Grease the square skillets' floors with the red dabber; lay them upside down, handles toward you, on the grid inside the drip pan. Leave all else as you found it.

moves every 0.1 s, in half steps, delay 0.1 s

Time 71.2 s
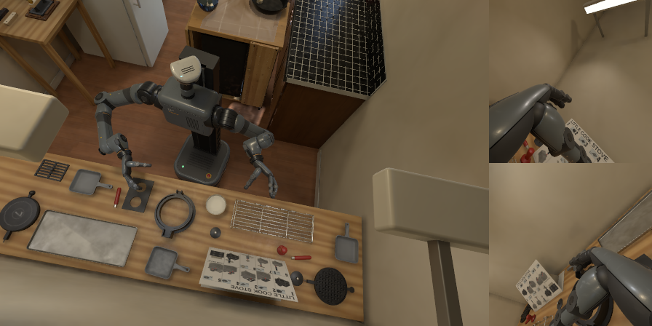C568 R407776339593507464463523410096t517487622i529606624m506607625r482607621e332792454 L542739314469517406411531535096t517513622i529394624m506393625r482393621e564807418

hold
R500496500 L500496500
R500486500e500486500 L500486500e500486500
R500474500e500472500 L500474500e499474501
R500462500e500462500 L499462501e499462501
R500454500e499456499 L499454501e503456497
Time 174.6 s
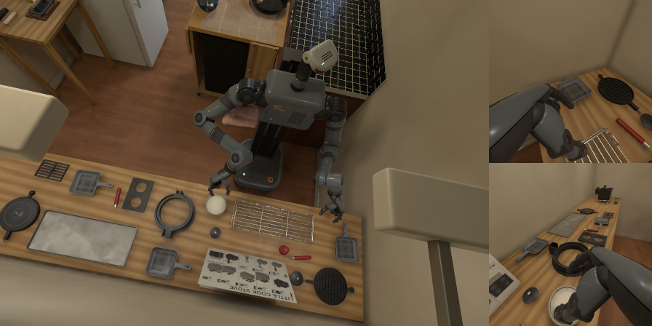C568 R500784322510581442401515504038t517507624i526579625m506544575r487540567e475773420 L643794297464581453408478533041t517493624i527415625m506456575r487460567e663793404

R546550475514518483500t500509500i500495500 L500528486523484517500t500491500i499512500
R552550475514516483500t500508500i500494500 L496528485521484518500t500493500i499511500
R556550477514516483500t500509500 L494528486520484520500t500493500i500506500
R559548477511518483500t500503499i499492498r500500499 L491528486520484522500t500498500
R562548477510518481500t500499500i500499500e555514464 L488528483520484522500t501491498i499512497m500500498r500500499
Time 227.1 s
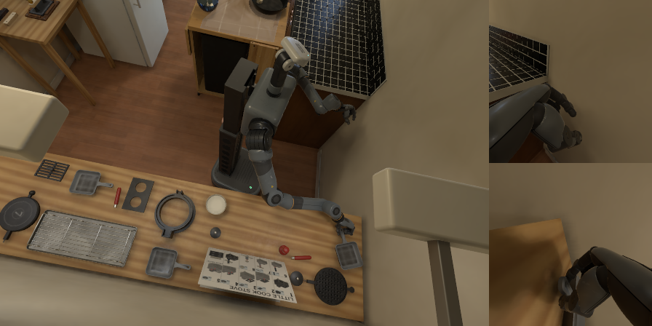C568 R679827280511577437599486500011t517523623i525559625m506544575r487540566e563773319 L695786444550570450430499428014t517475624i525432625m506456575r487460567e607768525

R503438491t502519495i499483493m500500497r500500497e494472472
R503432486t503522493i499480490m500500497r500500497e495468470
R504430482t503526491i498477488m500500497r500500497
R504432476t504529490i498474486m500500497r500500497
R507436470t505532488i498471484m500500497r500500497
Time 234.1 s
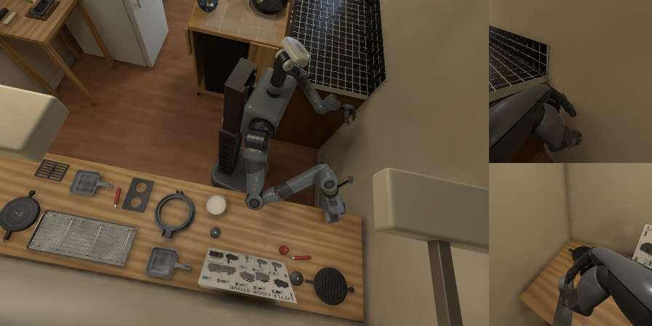C568 R643760304560579512502513401009t518526623i525558624m506545564r486543556e542775315 L695786444550571450430499429014t517475624i525432625m506456575r487460567e605768525

B464501485
B456501483
B450501481
R494494503 B444501481
R494494503t507533486 B439501477
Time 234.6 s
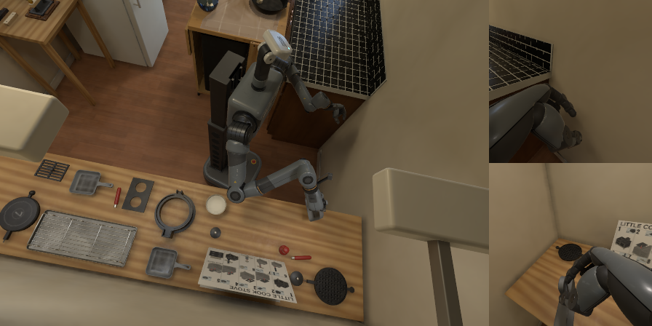C568 R617760307561579509497514401009t518526623i525558624m506545564r486543556e517775324 L676786444547570447426499433014t517475624i525432625m506456575r487460567e592768530

B435501476
L496498501 B433502474
B432502474
B431502475
B432501477
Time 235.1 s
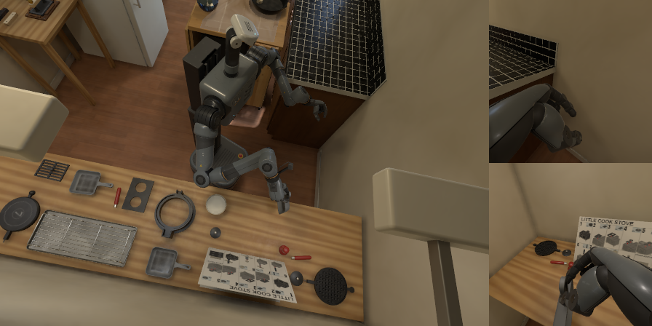C568 R573759317562579503487514402009t518526623i525558624m506545564r486543556e475775343 L645786447542570443420499440014t517475624i525432625m506456575r487460567e570768541

B435502476
B440502477
B445501479
B450501484
R504498501 L504502501 B457501485
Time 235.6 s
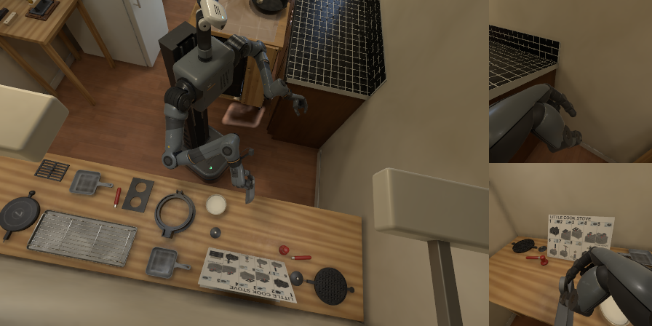C568 R532759330562579497479513403009t517526623i525558624m506545564r486543556e437775365 L615786453537570439415499447014t517475624i525432625m506456575r487460567e549768553

B465501487
B474500491
B483500494
L504502499 B492500497
B500500494
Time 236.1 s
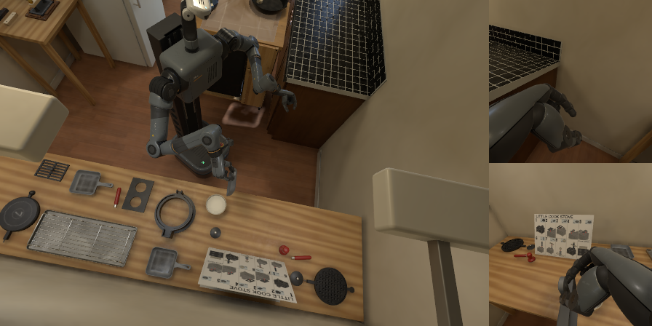C568 R512759339562579495475513404009t517526623i525558624m506545564r486543556e419775377 L601786458535570438413499451014t517475624i525432625m506456575r487460567e539768561

B508500486
B516500474
R499498496 B522499462
L500502494 B528499451
R497498497 B534498442
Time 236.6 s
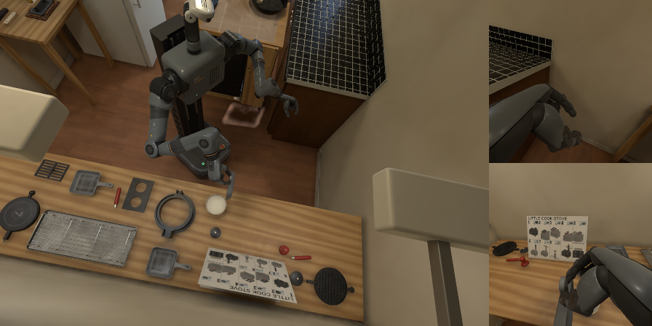C568 R507759331561579491468513406009t517526623i525558624m506545564r486543556e416775376 L603786445530570435410499457014t517475624i525432625m506456575r487460567e548768551

R496496499 B539498436
R497496500500502500500 L500500497 B543497429
B547497425
B548496422
R496498499 B549496422
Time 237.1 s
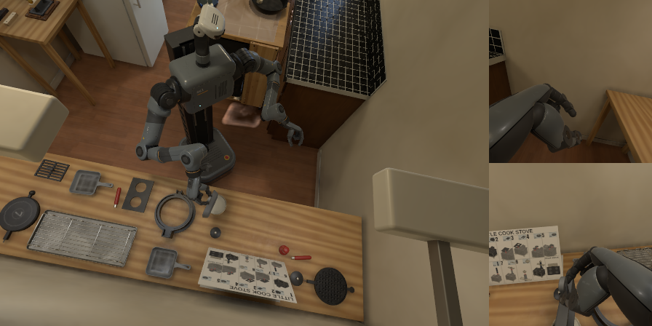C568 R482759306556579475445513417009t517526623i525558624m506545564r486543556e405775372 L603786392513570430402499480014t517475624i525432625m506456575r487460567e576768509

B548496422
L497496503 B547496426
R499494504 B544497430
B541497437
B536497444
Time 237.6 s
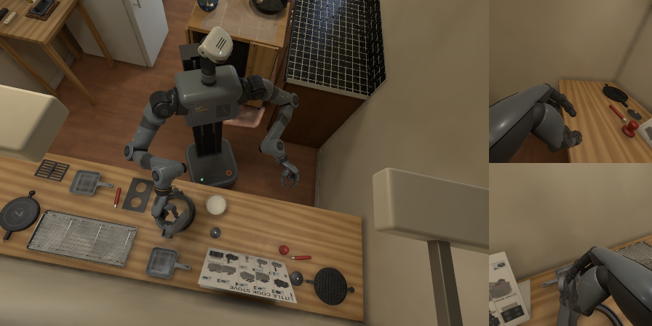C568 R446760285547579460424513437009t517526623i525558624m506545564r486543556e392775370 L587786332493570429400499509014t517475624i525432625m506456575r487460567e595768452

B531498452
R500494506 L500498506 B524498464
B518499474
L503496508 B511499484
R506492506 L506496508 B504499494
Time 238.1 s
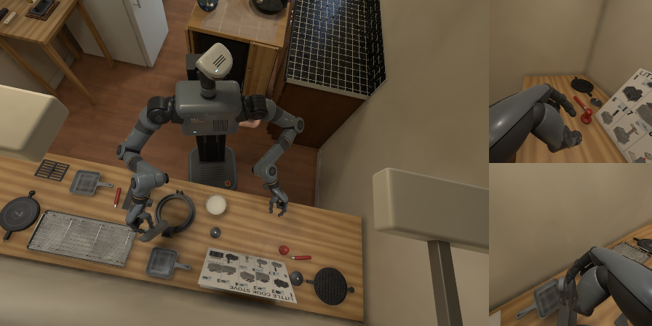C568 R423760277539579453414514450009t517526623i525558624m506545564r486543556e384775371 L570786300481571432404499526014t517475624i525432625m506456575r487460567e598768417

hold
hold
hold
R497496500
Rt507533486i498470483
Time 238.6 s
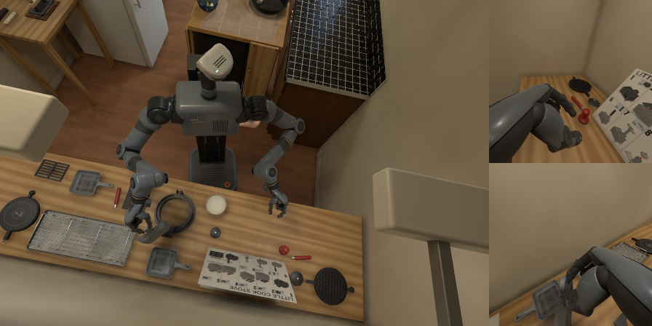C568 R423759277539579453414513451009t517526623i525558624m506545564r486543556e384775370 L570786299480570432404499527014t517475624i525432625m506456575r487460567e598768416

hold
L500500503
hold
hold
R484498496500504500500 B500500500
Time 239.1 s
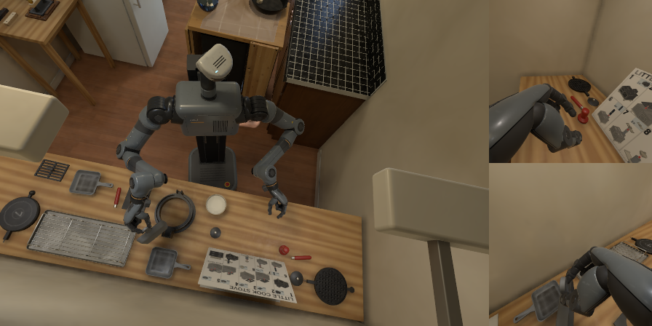C568 R422759277539579453414513451008t516527623i525558624m506545564r486543556e384775370 L569786299480570432404499527014t517475624i525432625m506456575r487460567e598768415

R465498491501508501500
R449498487501512501500
R436500482501516501500
R425502480503518503500
R419502480503518503500e484486502
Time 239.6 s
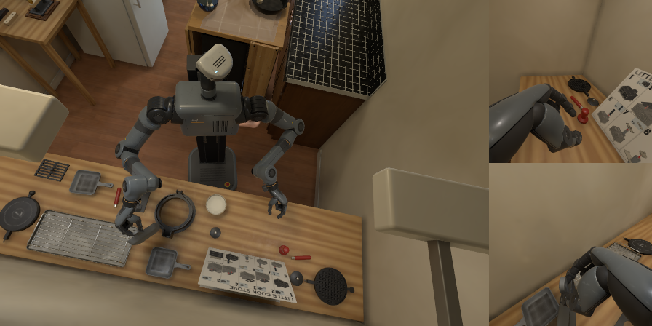C568 R411760273534580451410513459008t516527623i525558624m506545564r486543556e383774371 L569786298480570432404499527014t517475624i525432625m506456575r487460567e598768415

R415502481503520503500e482484502
R414500486504520501500e484484502
R414500488503520500500e487486502
R415500490501520501500e487486502
R414502494503520503500e487486502
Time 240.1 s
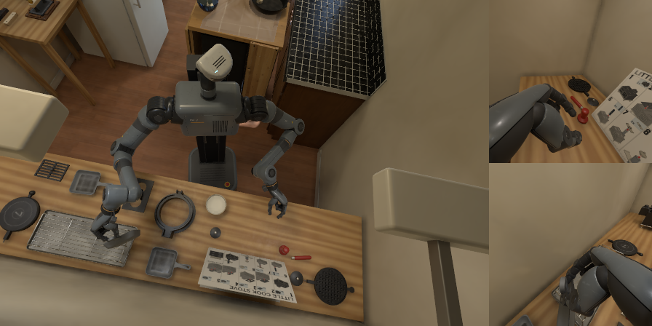C568 R388762268524583449404513477008t516527623i525558624m506545564r486543556e379770371 L569786298480570432404499527014t517475624i525432625m506456575r487460567e598768415

R412500498503520503500e487486502
R414500503504518501500e487486502
R414500505504518501500e487486502
R414500508503520503500e487484502
R414500511503520503500e487484502
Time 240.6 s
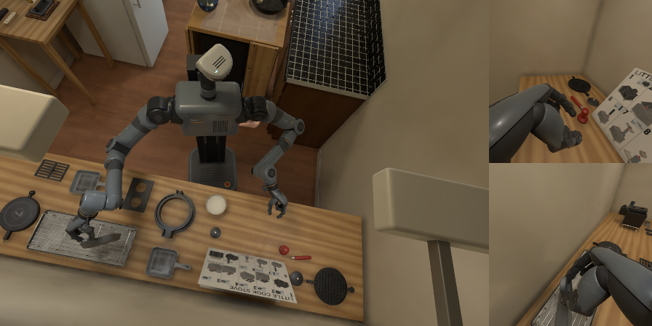C568 R363765267513585449401512495008t516527623i525558624m506545564r486543556e375766371 L569786298480570432404499527014t517475624i525432625m506456575r487460567e598768415

R412500512503518500500e487484502
R415500515503518500500e487484502
R417500519503518500500e487482502
R417500522504518501500e487482502
R415500527504518501500e487482502
